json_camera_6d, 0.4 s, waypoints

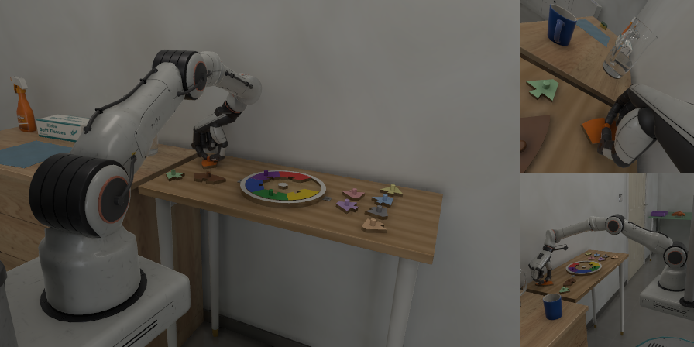R -174 -44 1414, -2 94 35, -83 -21 52, 0, tips 24 50 154, 26 80 156, 9 62 101, -14 57 91, -30 56 81. Base. Camera 469, 2 -94 -35
{"arm": {"position": [-0.174, -0.044, 1.414], "rotation": [-0.559, 0.282, -0.780, -0.829, -0.212, 0.517], "gripper": 0.000, "thumb": [0.024, 0.050, 0.154], "index": [0.026, 0.080, 0.156], "middle": [0.009, 0.062, 0.101], "ring": [-0.014, 0.057, 0.091], "little": [-0.030, 0.056, 0.081]}, "base": [0.000, 0.000, 0.000]}

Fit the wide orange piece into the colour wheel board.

{"arm": {"position": [-0.173, -0.057, 1.409], "rotation": [-0.559, 0.281, -0.780, -0.829, -0.212, 0.517], "gripper": 0.000, "thumb": [0.025, 0.057, 0.152], "index": [0.027, 0.074, 0.154], "middle": [0.009, 0.062, 0.095], "ring": [-0.014, 0.058, 0.084], "little": [-0.030, 0.058, 0.076]}, "base": [0.000, 0.000, 0.000]}
